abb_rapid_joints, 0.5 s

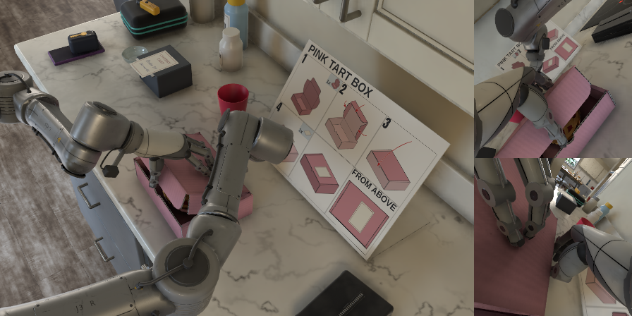R joints 78 32 -59 61 104 -64 -37, 782 -47 39, -4 8 -100, 27 96 6, 16, tips 16 35 133, 25 68 135, 7 67 134, -11 69 131. L joints 68 34 -62 116 33 -81 63, 648 -39 103, 23 -4 -97, -86 45 -22, 104, tips 8 15 131, 24 -110 135, 6 -113 135, -12 -113 131. Torso joints 680. Base. Camera 237 -742 976, 44 55 -71, 78 -62 0
T_ROB_R: MoveAbsJ [77.8,32.2,-58.9,60.7,104.1,-64.0,-36.6], vmax, fine, tool0;
T_ROB_R: g_MoveTo 16.1;
T_ROB_R: Set_thumb [16.1,35.2,133.0];
T_ROB_R: Set_index [24.8,67.7,134.9];
T_ROB_R: Set_middle [6.6,67.5,134.4];
T_ROB_R: Set_ring [-11.0,68.9,130.8];
T_ROB_L: MoveAbsJ [68.4,33.9,-61.6,116.5,32.5,-80.9,62.6], vmax, fine, tool0;
T_ROB_L: g_MoveTo 103.7;
T_ROB_L: Set_thumb [8.1,15.2,131.1];
T_ROB_L: Set_index [24.2,-110.5,135.4];
T_ROB_L: Set_middle [6.4,-112.6,135.3];
T_ROB_L: Set_ring [-11.6,-113.0,131.1];
Set_torso [680.0];
Set_base [0.0,0.0,0.0];

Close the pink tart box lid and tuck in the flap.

T_ROB_R: MoveAbsJ [77.9,31.9,-58.9,60.3,104.1,-64.1,-36.7], vmax, fine, tool0;
T_ROB_R: g_MoveTo 8.1;
T_ROB_R: Set_thumb [16.1,40.7,132.0];
T_ROB_R: Set_index [24.9,64.6,134.2];
T_ROB_R: Set_middle [6.6,66.8,134.4];
T_ROB_L: MoveAbsJ [69.9,32.3,-60.7,111.4,41.5,-82.1,60.7], vmax, fine, tool0;
T_ROB_L: g_MoveTo 94.5;
T_ROB_L: Set_thumb [9.1,5.3,133.8];
T_ROB_L: Set_index [25.2,-108.4,135.8];
T_ROB_L: Set_middle [6.4,-112.5,135.4];
T_ROB_L: Set_ring [-11.7,-113.6,131.1];
Set_base [0.1,0.0,0.0];
